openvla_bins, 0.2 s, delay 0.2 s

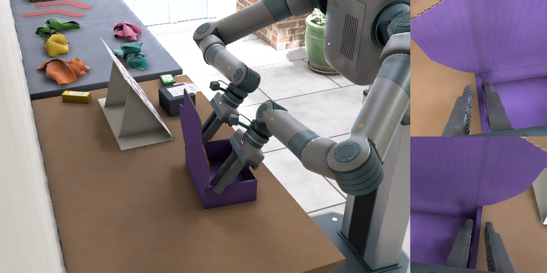R -20 20 1653, -57 77 30, -25 -51 83, 22. L 34 142 1454, -57 77 29, -25 -50 83, 22. Base. Camera 959, -1 -85 -52

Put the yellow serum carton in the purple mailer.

128 99 128 130 141 123 48 130 124 125 131 132 121 44 128 128 128
